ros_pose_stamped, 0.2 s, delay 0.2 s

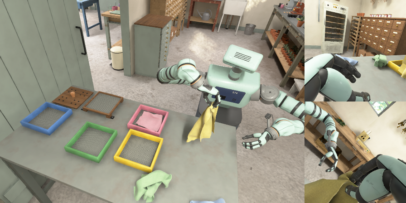R 558 -124 353, 5 26 -96, 11 96 27, 0, tips 14 33 103, 17 46 104, 3 47 104. L 531 86 159, 0 -84 -54, -99 7 -11, 31, tips 13 -18 105, 18 -61 106, 3 -61 105. Base. Camera 1230 -201 858, -74 -22 -63, -32 94 4
right_pose: {position: {x: 0.5579, y: -0.1244, z: 0.3526}, orientation: {x: 0.057, y: 0.989, z: 0.133, w: 0.020}}
right_gripper: {position: 0.0003}
right_thumb: {thumb_x: 0.0138, thumb_y: 0.0334, thumb_z: 0.1026}
right_index: {index_x: 0.0174, index_y: 0.0458, index_z: 0.1044}
right_middle: {middle_x: 0.0035, middle_y: 0.0467, middle_z: 0.1038}
left_pose: {position: {x: 0.5308, y: 0.0859, z: 0.1587}, orientation: {x: 0.579, y: -0.658, z: 0.361, w: 0.319}}
left_gripper: {position: 0.0305}
left_thumb: {thumb_x: 0.0126, thumb_y: -0.0178, thumb_z: 0.1048}
left_index: {index_x: 0.0176, index_y: -0.0609, index_z: 0.1057}
left_middle: {middle_x: 0.0031, middle_y: -0.0609, middle_z: 0.1052}
base: {forward: 0.0000, left: 0.0000, turn_left: 0.000}

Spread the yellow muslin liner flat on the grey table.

right_pose: {position: {x: 0.5497, y: -0.1248, z: 0.3406}, orientation: {x: -0.059, y: 0.994, z: 0.092, w: -0.001}}
right_gripper: {position: 0.0000}
right_thumb: {thumb_x: 0.0144, thumb_y: 0.0414, thumb_z: 0.0996}
right_index: {index_x: 0.0172, index_y: 0.0408, index_z: 0.1019}
right_middle: {middle_x: 0.0036, middle_y: 0.0446, middle_z: 0.1028}
left_pose: {position: {x: 0.5178, y: 0.0756, z: 0.1607}, orientation: {x: 0.600, y: -0.628, z: 0.357, w: 0.344}}
left_gripper: {position: 0.0306}
left_thumb: {thumb_x: 0.0126, thumb_y: -0.0178, thumb_z: 0.1049}
left_middle: {middle_x: 0.0031, middle_y: -0.0617, middle_z: 0.1053}
base: {forward: 0.0001, left: 0.0001, turn_left: 0.000}
